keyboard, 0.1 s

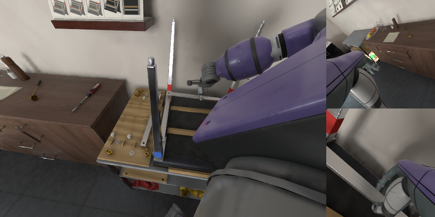R 222 403 504, 18 98 -2, 14 0 99, 21, tips 15 26 124, 24 62 125, 7 62 126, -10 43 56. L -518 -58 -178, 0 100 0, 77 0 -64, 96, tips 15 12 123, 21 -106 124, 4 -106 125, -13 -107 122. Base. Head -50 45. Camera 522, 0 71 71, 100 0 0

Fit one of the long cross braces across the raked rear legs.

R> w2 x15
